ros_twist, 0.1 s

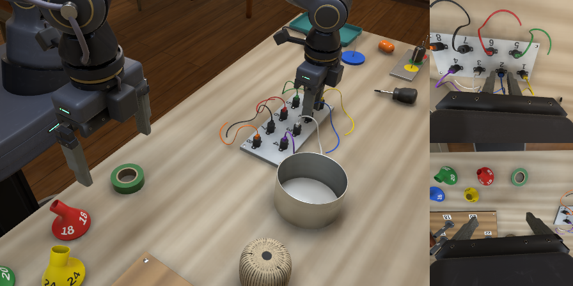R 445 -17 190, 0 0 -100, 0 100 0, 110. L 584 406 43, 0 0 -100, 7 100 0, 26. Camera 786 -284 578, -40 61 -68, 84 54 -1

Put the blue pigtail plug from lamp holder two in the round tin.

right_twist: {linear: {x: 0.000, y: 0.000, z: 0.000}, angular: {x: 0.00, y: 0.00, z: 0.00}}
right_gripper: {position: 0.110}
left_twist: {linear: {x: 0.000, y: 0.000, z: 0.000}, angular: {x: 0.00, y: 0.00, z: 0.00}}
left_gripper: {position: 0.026}
